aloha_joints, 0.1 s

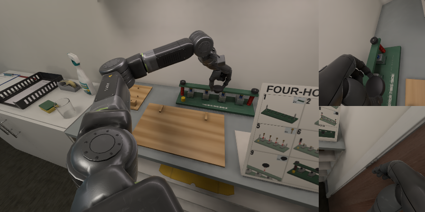R joints 117 82 -63 121 -85 102 -142, 348 -363 312, 0 0 -100, 100 0 0, 96, tips 15 -12 123, 21 106 124, 4 106 125, -13 107 122, -28 104 102. L joints 84 75 -68 94 84 -66 8, 519 426 135, -1 -1 -100, -98 19 0, 25, tips 15 -20 124, 15 -75 125, 6 -45 62, -10 -43 56, -22 -42 51. Torso joints 250. Base. Head 62 39. Camera 70 76 497, 31 69 -66, 88 -47 -7
[1.469, 1.315, -1.186, 1.644, 1.466, -1.146, 0.138, 0.26, 0.015, -0.020, 0.124, 0.015, -0.075, 0.125, 0.006, -0.045, 0.062, -0.010, -0.043, 0.056, -0.022, -0.042, 0.051, 2.035, 1.437, -1.095, 2.104, -1.488, 1.776, -2.474, 1.00, 0.015, -0.012, 0.123, 0.021, 0.106, 0.124, 0.004, 0.106, 0.125, -0.013, 0.107, 0.122, -0.028, 0.104, 0.102, 0.250, 0.000, 0.000, 0.000, 1.085, 0.684]

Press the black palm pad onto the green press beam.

[1.504, 1.237, -1.172, 1.483, 1.401, -1.189, 0.161, 0.10, 0.016, -0.037, 0.121, 0.017, -0.058, 0.122, 0.006, -0.044, 0.063, -0.011, -0.044, 0.055, -0.021, -0.041, 0.052, 2.035, 1.437, -1.095, 2.104, -1.488, 1.776, -2.474, 1.00, 0.015, -0.012, 0.123, 0.021, 0.106, 0.124, 0.004, 0.106, 0.125, -0.013, 0.107, 0.122, -0.028, 0.104, 0.102, 0.250, 0.000, 0.000, 0.000, 1.082, 0.683]
